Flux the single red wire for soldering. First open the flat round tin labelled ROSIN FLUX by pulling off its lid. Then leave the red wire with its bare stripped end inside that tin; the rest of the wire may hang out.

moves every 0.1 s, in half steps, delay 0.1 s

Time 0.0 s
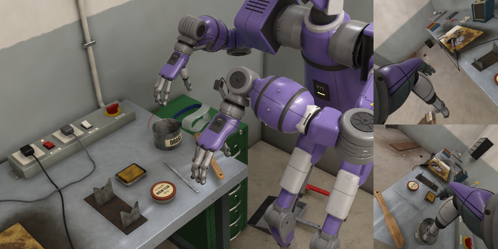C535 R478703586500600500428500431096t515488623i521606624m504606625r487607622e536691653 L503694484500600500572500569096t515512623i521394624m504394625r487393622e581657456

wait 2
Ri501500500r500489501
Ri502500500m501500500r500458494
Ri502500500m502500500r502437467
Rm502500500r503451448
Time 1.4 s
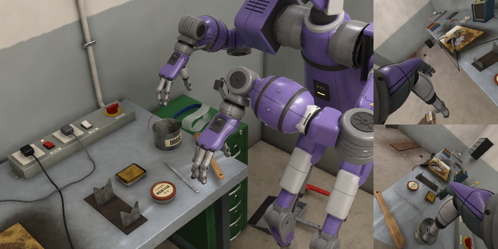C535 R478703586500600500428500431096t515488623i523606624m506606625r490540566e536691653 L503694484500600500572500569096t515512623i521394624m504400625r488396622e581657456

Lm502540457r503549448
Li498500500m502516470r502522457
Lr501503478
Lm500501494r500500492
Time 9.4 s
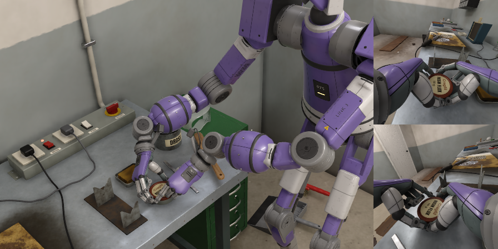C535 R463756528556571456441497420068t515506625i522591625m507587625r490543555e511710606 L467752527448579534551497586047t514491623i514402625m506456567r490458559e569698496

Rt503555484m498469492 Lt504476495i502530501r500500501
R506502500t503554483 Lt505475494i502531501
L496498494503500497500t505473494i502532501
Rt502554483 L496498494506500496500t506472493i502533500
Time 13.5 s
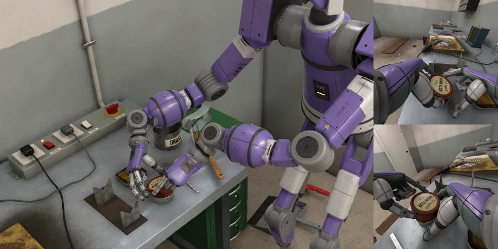C535 R458752532556571457441497419095t515490623i523595627m506604625r490540566e508708608 L466743526448579531551499586046t514490623i515403626m506455563r490457556e568696493

Ri501509498 L499490502
Ri501511498
L500498500
hold
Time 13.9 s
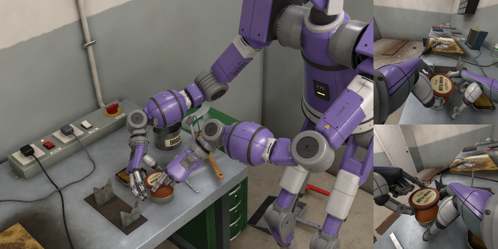C535 R458752532556571457441497419096t515490623i524602625m506604625r490540566e508708608 L466741526447579531551500586046t515489623i515402626m506455563r490457556e567695492

Ri500499500
R497492503 L502502486500502500500
R490480509 L507502464499506502500e514490467
R482468512 L508502445499510502500
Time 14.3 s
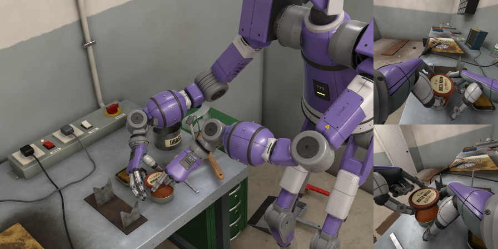C535 R458752532556571457441497419096t515490624i524603625m506604625r490540566e508708608 L466741525447579531551500586046t515489623i515402626m506455563r490457556e568695492

R479464515 L511500437500514500500
R480464516 L511504437500514500500
R480462516 L509508437499514502500
R481460514 L508520449500510500500
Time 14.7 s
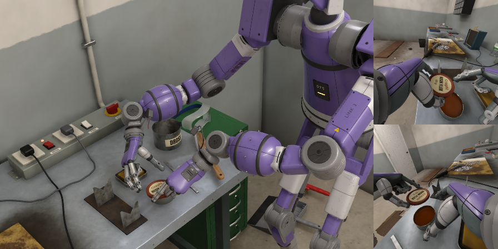C535 R454745535556571457441497419096t515490624i524603625m506604625r490540566e505705610 L468741514449579535558501582046t515489623i515402626m506455563r490457556e573693482

R479458513 L507532464500506500500e512498486
R481456514 L501542481e504506502
R481452514 L500546489
R484454513 L500542496
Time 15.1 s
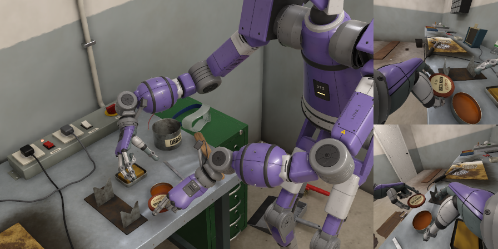C535 R450736538556571457441497419096t515490624i524603625m506604625r490540566e502702612 L469747505451579537562502578046t515489623i515402626m506455563r490457556e576692478

R484452513 L501536498
R487460510 L498530499
R488468508 L499526502
R494482504 L498516499
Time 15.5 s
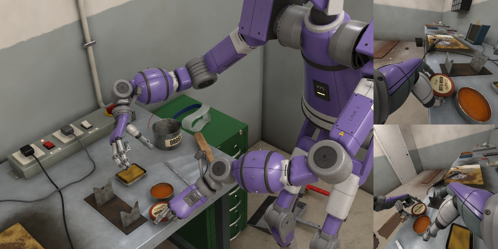C535 R447727541556571457441497419096t515490624i524603625m506604625r490540566e499699614 L469755505451579537562501578046t515489623i515402626m506455563r490457556e576696482

R497492503
hold
hold
hold
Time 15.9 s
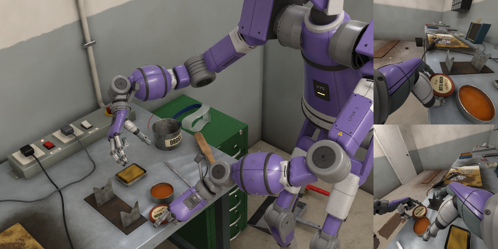C535 R446725541556571457441497419096t515490624i524603625m506604625r490540566e498698614 L469757505451579537562502579046t516489623i515402626m506455563r490457556e575696483

Ri499501500m500498500
Ri497501500m499481498
Rt500499500i494501500m498457485
Rt500498499i493501499m499447461
Rm501463458
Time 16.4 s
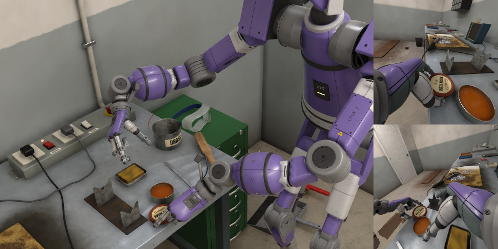C535 R446725541556571457441497419083t515489623i519604625m505569616r490540566e498698614 L469757505451579537562502579046t516489623i515402626m506455563r490457556e575696483

Rm501485471
hold
Rm500499494
Rm500500495
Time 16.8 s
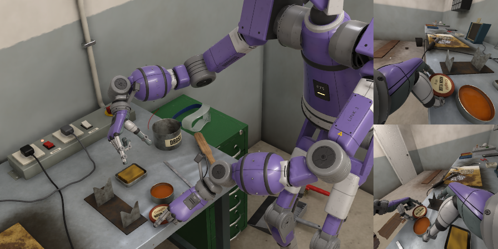C535 R446725541556571457441497419070t515488623i516603625m506544579r490540566e498698614 L469757505451579537562502579046t516489623i515402626m506455563r490457556e575696483

hold
hold
R501502522504508502500t500511502i499496501 L501502503t499494499i500510501
R502506546510516502500t500516502i499490501 L501502503501502498500t500499500i500502500
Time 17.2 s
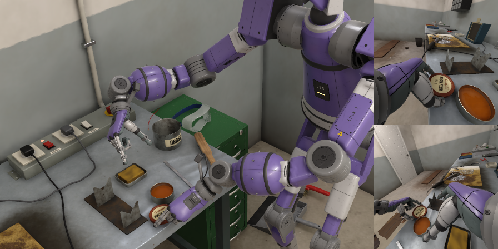C535 R446725541556571457441497419070t515488623i516603625m506544574r490540566e498698614 L469757505451579537562502579046t516489623i515402626m506455563r490457556e575696483

R502508572516524504500t500516497i499489500 Lt500501500i500499500
R501508585519528506500t500512491i500494499 Lt500502500i500499500
R504508595522532505500t501512484i500498497 Lt499502500i500499500
R504508595522532505500t501510486i500494490 L500498500t499503501i500499500
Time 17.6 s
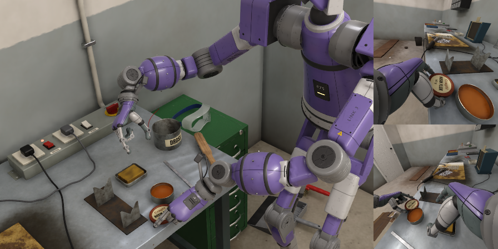C535 R447726556546577456428504431043t515509618i515590626m506544574r490540566e505697627 L469757505452579538563501578049t516491623i515400625m506455563r490457556e575696483

R505508597522534505500t501511491i501489482 L503482497t499513502i500495499m500501503r500501503
R504508595522532505500t501511497i501490485 L507466494t499517501m500500506r500501505e508486475
R504508595522532505500t501511499i501491492 L510452491i500498500m500500506r500501505e509478467
R503508597522532505500t501510499i501490498 L515446491i500501500m500500506r500501505e513476464
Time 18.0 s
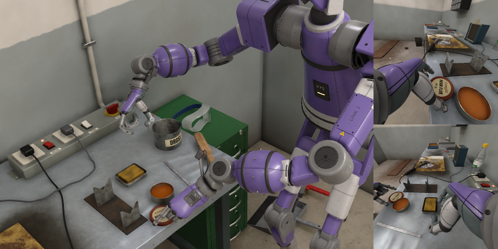C535 R447728576533585459413510451023t517523607i516577609m506544574r490540566e516694642 L470753504452579538562501578066t515506625i515395624m506456568r490458560e576695480

R503510597521534507500t501506500i502489500 L525440491i500503501m500501505r500501504e522476457
R504510595523534507500 L535438489r500502504e530478454
R504510595524532506500t500502500i500495500 L543436485m500500502e538476451
R504508595524532506500t499494499i500498499 L547434485e539474453
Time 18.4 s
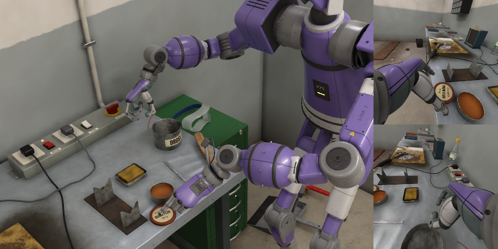C535 R448730596520592467404511475009t518531607i518566608m506544574r490540566e528692650 L476740502452579538562501578066t515509624i515399625m506457573r490460565e580690472

R502510594522532505500t500498499i501495498m500500498r500500498 L547436485500500500500e540472456
R503510592522532505500t500501500i500498500m501500500r500500499 L547438487e536472461
R504510595522534505500m500500501r500500501 L540448488e531474467
R504510595524534506500t500501500i500499500m500500501r500500501 L530460491
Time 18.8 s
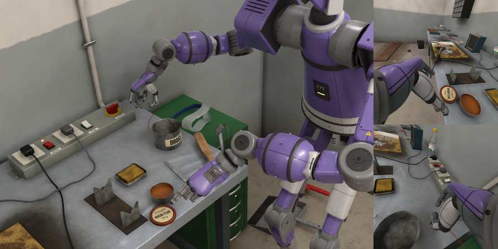C535 R448732613511596476401511496009t517529606i518562607m506543573r490540565e536691653 L484729500451579537562501578066t515509624i515399625m506456574r490460566e588685463

R502510594524534506500t501503498i501495498m500500498r500500499 L515478495
R501512591522532505500t500500499i500499500m500500501r500500499
R500520587519530506500t500500501i500501501m500500501r500500501
R502532572517526505500r500500501
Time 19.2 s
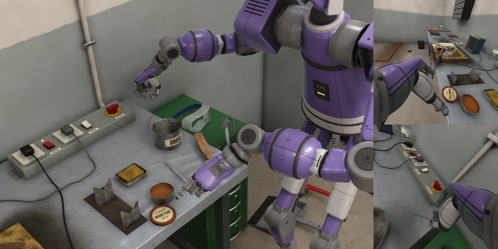C535 R449734633503599490402506521005t518532605i518560607m506543573r490540565e543692654 L488723498451579538562501578066t515509624i515399625m506456574r490460566e591682460

R501548550514518504500t500500501
R498558530508510501500
R500558515504506500500
R501548509504504502500
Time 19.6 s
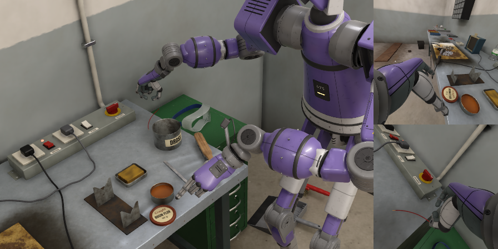C535 R449743645500600499406501535006t518531607i518562608m506543574r490540566e546695652 L488723498452579538562501578066t515509624i515399625m506456574r490460566e591682460

R501526503
hold
R500500500
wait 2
R501516492500498500500
